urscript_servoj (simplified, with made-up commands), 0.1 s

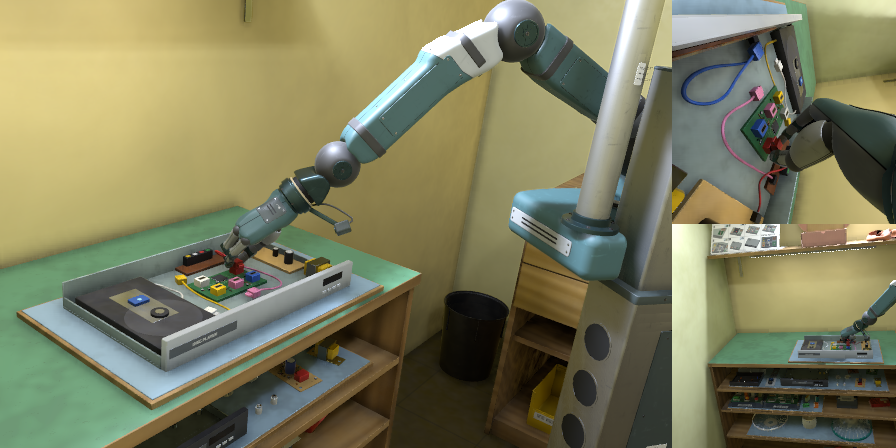R joints -85 52 85 -7 -47, 134 710 45, 47 30 -83, -52 86 2, 4, tips 15 34 124, 16 61 126, 6 44 69. Torso joints 618. Base. Camera -882 891 490, 89 -31 -33, -29 -95 10
servoj([-1.4871, 0.9120, 1.4857, -0.1174, -0.8255])
rq_move(245)
set_thumb([0.015, 0.034, 0.124])
set_index([0.016, 0.061, 0.126])
set_middle([0.006, 0.044, 0.069])
set_torso([0.618])
set_base([0.000, 0.000, 0.0000])

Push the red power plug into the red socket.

servoj([-1.4872, 0.9176, 1.4844, -0.1200, -0.8255])
rq_move(255)
set_thumb([0.016, 0.036, 0.124])
set_index([0.016, 0.058, 0.125])
set_middle([0.006, 0.044, 0.071])
set_base([0.000, 0.000, 0.0003])
